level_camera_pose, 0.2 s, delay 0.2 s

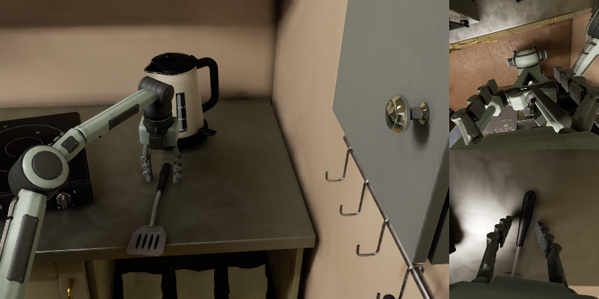R -137 818 1098, 0 99 10, 100 0 -7, 53. L -556 477 696, 0 100 0, 100 0 10, 116. Camera 842, 1 56 83, 100 -2 0
R466705525500599510600500493053 L361619424500600500600500510116

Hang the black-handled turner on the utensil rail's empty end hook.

R466705525500599510600500493013
